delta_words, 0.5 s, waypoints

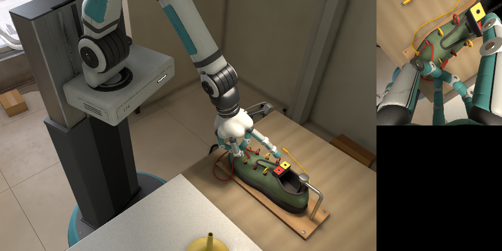R 156 703 640, 32 95 -4, -71 21 -68, 0, tips 0 -7 135, 101 -33 138, 6 5 136, -6 4 135, -101 -33 138. Base. Camera 825, 0 69 73, 100 0 0

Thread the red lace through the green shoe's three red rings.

R right 12 down 10 near 12 tipaway 0t500505496i500500501m496497497r504498497l500500500 B500500500
